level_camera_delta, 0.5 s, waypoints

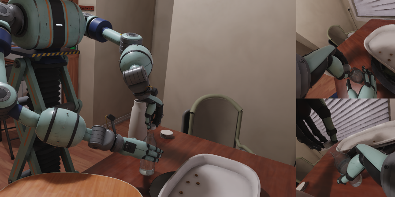R 40 467 896, 44 49 75, 87 -1 -50, 81, tips 15 2 125, 21 101 126, 4 94 125, -12 95 122. L 48 364 895, 0 100 -1, -61 0 -79, 25, tips 15 -27 124, 21 -66 125, 4 -67 125, -12 -62 122. Camera 1306, 2 28 96, 100 -9 0

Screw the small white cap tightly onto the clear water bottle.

R500500499499501501489t500504500i500488499m500494500r500493500 L500500499500500500486t500492498i500505499m500504499r500499500
